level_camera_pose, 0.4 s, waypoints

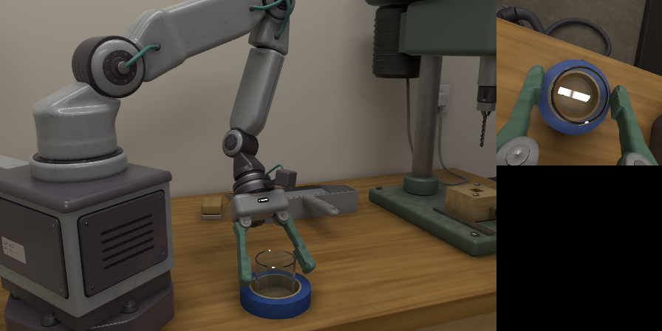R 40 324 635, 25 76 -60, -92 0 -39, 88. Camera 1275, 0 25 97, 100 1 0
R510581409525576440408500461088

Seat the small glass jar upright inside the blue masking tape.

R508570414525576440408500461100
